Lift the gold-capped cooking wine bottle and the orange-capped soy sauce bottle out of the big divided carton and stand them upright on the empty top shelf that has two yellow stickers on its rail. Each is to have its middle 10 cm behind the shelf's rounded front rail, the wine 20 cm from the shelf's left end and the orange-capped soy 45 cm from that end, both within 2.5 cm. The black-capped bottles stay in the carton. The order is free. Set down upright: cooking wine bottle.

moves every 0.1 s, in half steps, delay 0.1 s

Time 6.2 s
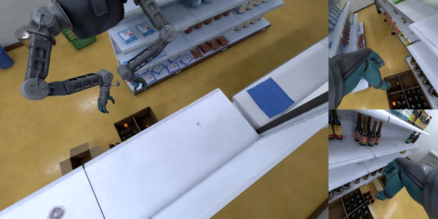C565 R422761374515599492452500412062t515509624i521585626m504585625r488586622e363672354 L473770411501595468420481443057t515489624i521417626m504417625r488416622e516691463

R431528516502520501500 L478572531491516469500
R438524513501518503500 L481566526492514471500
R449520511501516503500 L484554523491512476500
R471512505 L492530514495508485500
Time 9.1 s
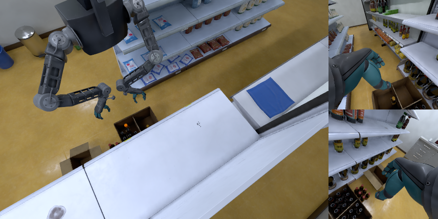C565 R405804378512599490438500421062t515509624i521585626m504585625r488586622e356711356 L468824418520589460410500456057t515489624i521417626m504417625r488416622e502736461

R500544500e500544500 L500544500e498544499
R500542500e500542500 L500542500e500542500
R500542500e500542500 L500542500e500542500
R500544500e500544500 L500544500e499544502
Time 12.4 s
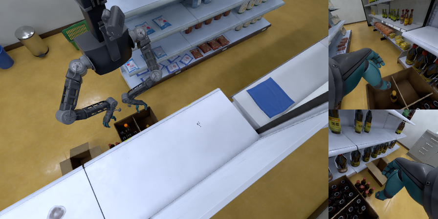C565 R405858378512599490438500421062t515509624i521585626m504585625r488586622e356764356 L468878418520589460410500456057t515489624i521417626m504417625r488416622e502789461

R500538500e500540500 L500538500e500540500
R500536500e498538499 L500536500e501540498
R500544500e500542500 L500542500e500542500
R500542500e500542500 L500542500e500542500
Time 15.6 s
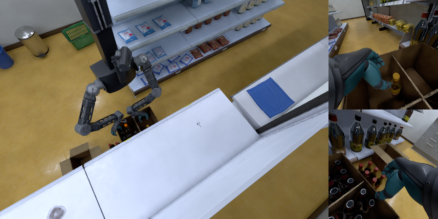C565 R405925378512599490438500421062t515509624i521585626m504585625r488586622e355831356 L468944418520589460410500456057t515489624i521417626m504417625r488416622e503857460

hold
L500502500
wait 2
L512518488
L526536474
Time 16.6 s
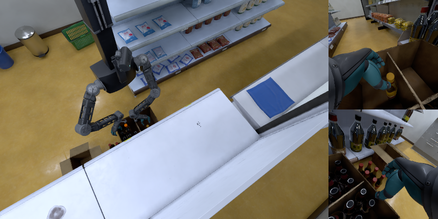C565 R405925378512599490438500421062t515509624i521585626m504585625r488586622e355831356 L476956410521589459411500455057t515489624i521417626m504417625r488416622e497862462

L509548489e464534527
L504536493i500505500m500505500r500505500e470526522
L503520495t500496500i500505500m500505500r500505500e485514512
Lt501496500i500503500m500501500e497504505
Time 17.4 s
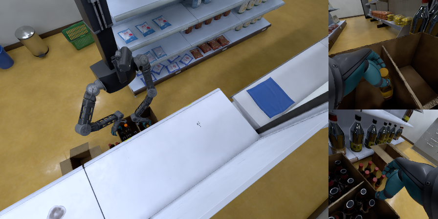C565 R405925378512599490438500421062t515509624i521585626m504585625r488586622e355831356 L478966407521589459411500455038t515479624i521427625m504425625r488425622e490867466

Lt500497500i500504500m500504500r500505500
Lt500497500i500505500m500505500r500505500
Lt500497500i500505500m500505500r500505500
Lt500501500i501500500m500505500r500505500
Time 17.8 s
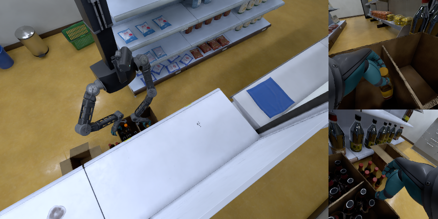C565 R405925378512599490438500421062t515509624i521585626m504585625r488586622e355831356 L478966407521589459411500455030t515476624i521432626m504431625r488432622e490867466

Li500499500m500502500r500505500
Lt500492499i500505499r500505500
Lt501484497i499509498m500502499r500503500
Lt501488498i500507499m500501499
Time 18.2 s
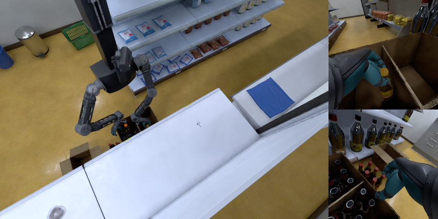C565 R405925378512599490438500421062t515509624i521585626m504585625r488586622e355831356 L478966407521589459411500455028t515476624i521434625m504433626r488438622e490867466

L500498500t501488497i499507498m500503498
L499480502t501488497i499508498m500504499
L500458500t501487497i499510498m500506499r500501500
L501434498e550460477
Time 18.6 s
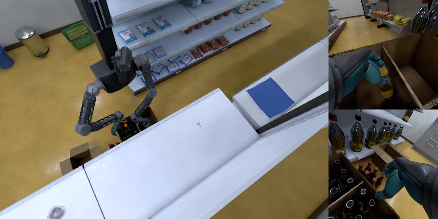C565 R405925378512599490438500421062t515509624i521585626m504585625r488586622e355831356 L477963408521589459411500455027t515475624i521434626m504432625r488439622e494866466

L501416498t501485496i500511497e556440459
L503400499t501483496i500511497m501506498e558440467
L500392500t501481495i500512496
L500388500e550442479
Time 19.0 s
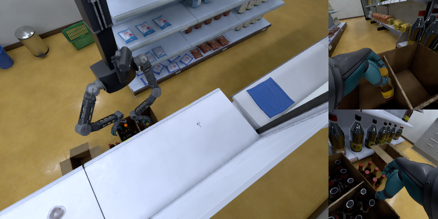C565 R405925378512599490438500421062t515509624i521585626m504585625r488586622e355831356 L478944407521589459411500455026t515475624i521435626m504433626r488439622e506854460

L499388502e545434473
L499388497e538426469
L499386497e532422471
L499386497e527410467
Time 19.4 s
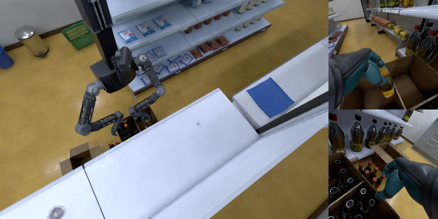C565 R405925378512599490438500421062t515509624i521585626m504585625r488586622e355831356 L477920407521589459411500455026t514475624i522435626m504433626r488440622e515839454

R500502504 L500388500e522404469
R502512523 L503390495502502501500e519402474
R507524546 L508392486502504501500e515396479
R509534569 L526408462501508498500t503482495m500507497e515408491
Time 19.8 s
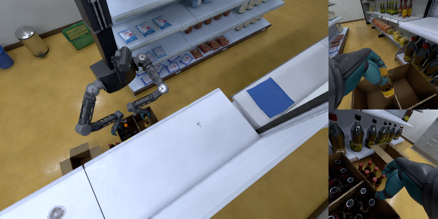C565 R405927381512599490438500421062t515509624i521585626m504585625r488586622e359835357 L478896406520589459410499456026t514475624i522435626m504433626r488440622e520817449

R511540582 L542428436501514498500e518422502
R512546592e558570531 L549446420500518500500e520440510
R512546594500502500500e575562535 L549454417500520500500
R511544589e576552540 L546460425500518500500
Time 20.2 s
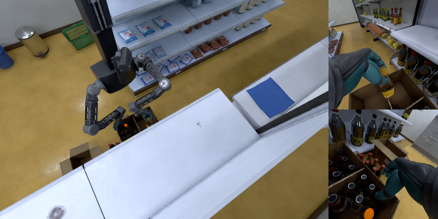C565 R407935399512599490438500422062t515509624i521585626m504585625r488586622e372849363 L487881392516589457406500466026t516475624i522435625m504434625r488440622e523804450

R510542579e573546538 L540470440500514500500
R506532567e556538535 L522482464497508501500
R503524551501500498500e533530530
R499514528
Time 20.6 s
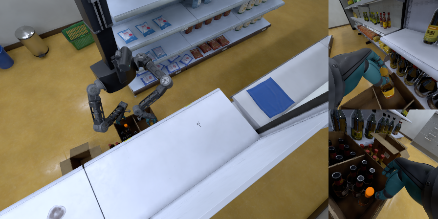C565 R409943415512599490437500422062t515509624i521585626m504585625r488586622e384858371 L494876382512589456403500474026t516475624i522435625m504434625r488440622e525800452

R499504509
hold
hold
hold
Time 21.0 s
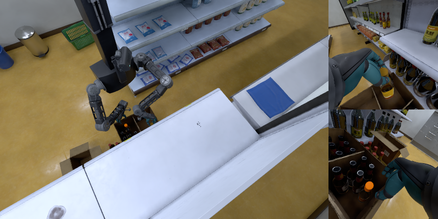C565 R409944417513599490437500422062t515509624i521585626m504585625r488586622e385859372 L493876382512589456403500474025t516475624i522435625m504434625r488440622e525800452

hold
hold
L500500500
L500500500
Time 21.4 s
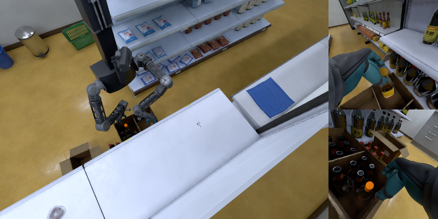C565 R409944418513599490437500422062t515509624i521585626m504585625r488586622e385859372 L493876382512589456403500474026t516475624i522435625m504434625r488440622e525800452

hold
hold
hold
R505524489
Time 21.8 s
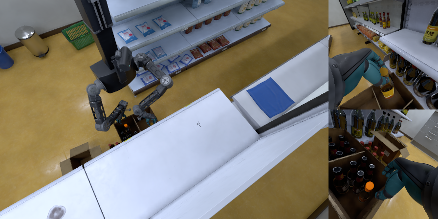C565 R409944418513599490437500422062t515509624i521585626m504585625r488586622e385859372 L493876382512589456403500474026t516475624i522435625m504434625r488440622e525800452

R512548477
R518566471
R518574471
R513576480
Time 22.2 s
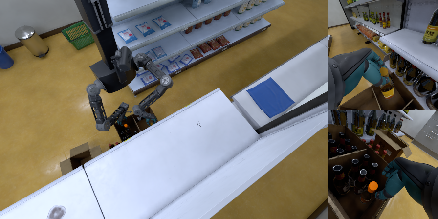C565 R412956413513599490437500422062t515509624i521585626m504585625r488586622e386861375 L493876382512589456403500474026t516475624i522435625m504434625r488440622e525800452

R506568490t500505500i500496500m500495500r500495500
R502554497
R501538498t500505500i500496500m500495500r500495500
R501520498t500504500i500496500m500495500r500495500
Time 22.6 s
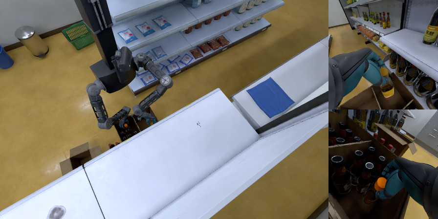C565 R413969411512599490437500422054t515513624i521582626m504581625r488582622e388865380 L493876382512589456403500474026t516475624i522435625m504434625r488440622e525800452

Rt500501500i500499500m500499500
Rt500507499i500496499m500498499
Rt500502500i500498500m500499500
Rt500503500i500495500m500495500r500495500
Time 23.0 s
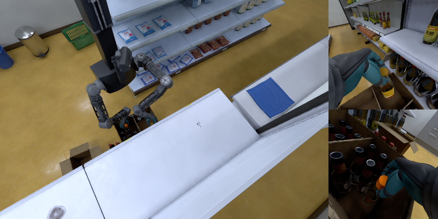C565 R413971411513599490437500422045t515518624i521578625m504578625r488578622e388865380 L493876382512589456403500474026t516475624i522435625m504434625r488440622e525800452

Rt500503500i500495500
R500500500t500504500i500495500m500495500r500495500
Rt500504500i500495500m500495500r500495500
Rt500503500i500495500m500495500r500495500
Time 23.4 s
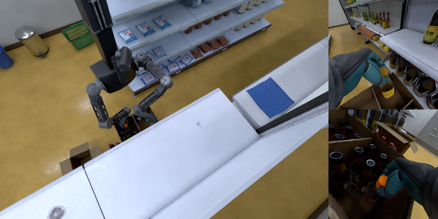C565 R413971411513599490437500422036t515521624i521572625m504572625r488572622e388865380 L493876382512589456403500474026t516475624i522435625m504434625r488440622e525800452

Rt500503500i500495500m500495500r500495500
Rt500499500i500495500m500495500r500495500
Rt500502500i500498500m500499500r500496500
Rt500511498i500496499m500499499
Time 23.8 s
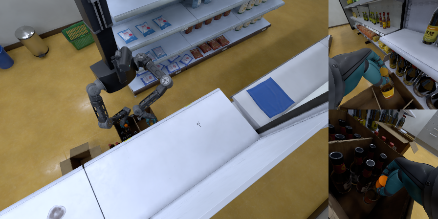C565 R413971411513599490437500422032t515521624i521568626m504567626r488565622e388865380 L493876382512589456403500474026t516475624i522435625m504434625r488440622e525800452

Rt501519496i500493498m500498499
R500498500t501519495i500490497m500496498
R500486500t501518496i499488497m500493498r500498500
R500472500m500492498
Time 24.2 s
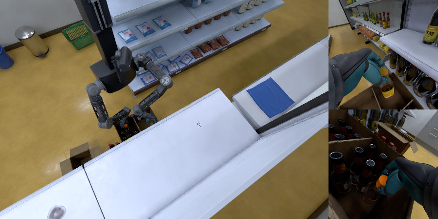C565 R413970411513599490437500422029t515525624i522568626m504569625r488564622e388865380 L493876382512589456403500474026t516475624i522435625m504434625r488440622e525800452

R501456498
R500450500t502518495
R499466497
R500488500
